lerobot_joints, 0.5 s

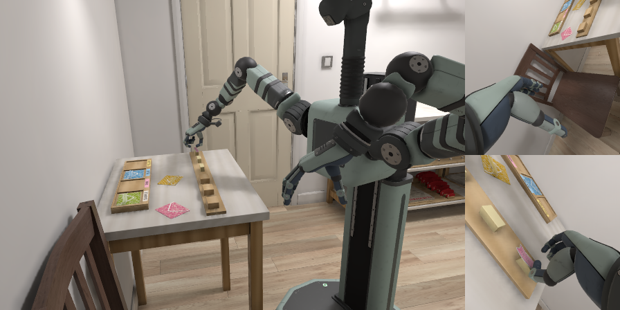R joints 153 44 -72 87 -54 -14 -40, 338 -635 42, 7 -1 -100, 99 -12 7, 11, tips 15 23 91, 14 57 91, 5 36 62, -9 34 56. L joints 164 66 44 108 65 -32 -81, 436 304 203, -1 0 -100, -77 64 1, 81, tips 13 10 103, 18 -89 104, 3 -89 105, -11 -90 102. Torso joints 590. Base. Camera 821 741 476, -42 -85 -31, -89 45 -3
{"right_j1.pos": 153.2, "right_j2.pos": 44.2, "right_j3.pos": -72.2, "right_j4.pos": 87.1, "right_j5.pos": -53.7, "right_j6.pos": -14.1, "right_j7.pos": -39.8, "right_grip.pos": 14, "right_thumb_x.pos": 14.6, "right_thumb_y.pos": 22.7, "right_thumb_z.pos": 90.5, "right_index_x.pos": 14.5, "right_index_y.pos": 56.5, "right_index_z.pos": 91.4, "right_middle_x.pos": 5.2, "right_middle_y.pos": 36.5, "right_middle_z.pos": 62.5, "right_ring_x.pos": -8.5, "right_ring_y.pos": 33.9, "right_ring_z.pos": 55.6, "left_j1.pos": 164.4, "left_j2.pos": 65.8, "left_j3.pos": 43.8, "left_j4.pos": 108.2, "left_j5.pos": 65.0, "left_j6.pos": -32.1, "left_j7.pos": -80.6, "left_grip.pos": 100, "left_thumb_x.pos": 12.6, "left_thumb_y.pos": 10.3, "left_thumb_z.pos": 103.3, "left_index_x.pos": 17.7, "left_index_y.pos": -89.0, "left_index_z.pos": 104.3, "left_middle_x.pos": 3.4, "left_middle_y.pos": -89.5, "left_middle_z.pos": 105.3, "left_ring_x.pos": -10.6, "left_ring_y.pos": -90.1, "left_ring_z.pos": 102.1, "t1.pos": 589.9, "forward.pos": 0.0, "left.pos": 0.0, "turn_left.pos": 0.0}

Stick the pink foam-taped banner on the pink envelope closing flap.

{"right_j1.pos": 151.2, "right_j2.pos": 45.7, "right_j3.pos": -71.0, "right_j4.pos": 86.6, "right_j5.pos": -53.8, "right_j6.pos": -12.6, "right_j7.pos": -40.3, "right_grip.pos": 14, "right_thumb_x.pos": 14.7, "right_thumb_y.pos": 22.8, "right_thumb_z.pos": 90.5, "right_index_x.pos": 14.5, "right_index_y.pos": 56.3, "right_index_z.pos": 91.1, "right_middle_x.pos": 5.2, "right_middle_y.pos": 36.5, "right_middle_z.pos": 62.6, "right_ring_x.pos": -8.6, "right_ring_y.pos": 33.9, "right_ring_z.pos": 55.7, "left_j1.pos": 164.4, "left_j2.pos": 65.7, "left_j3.pos": 43.8, "left_j4.pos": 108.2, "left_j5.pos": 64.9, "left_j6.pos": -32.1, "left_j7.pos": -80.5, "left_grip.pos": 100, "left_thumb_x.pos": 12.6, "left_thumb_y.pos": 10.3, "left_thumb_z.pos": 103.3, "left_index_x.pos": 17.7, "left_index_y.pos": -89.0, "left_index_z.pos": 104.3, "left_middle_x.pos": 3.4, "left_middle_y.pos": -89.5, "left_middle_z.pos": 105.3, "left_ring_x.pos": -10.6, "left_ring_y.pos": -90.1, "left_ring_z.pos": 102.1, "t1.pos": 589.9, "forward.pos": 0.0, "left.pos": -0.1, "turn_left.pos": 0.0}
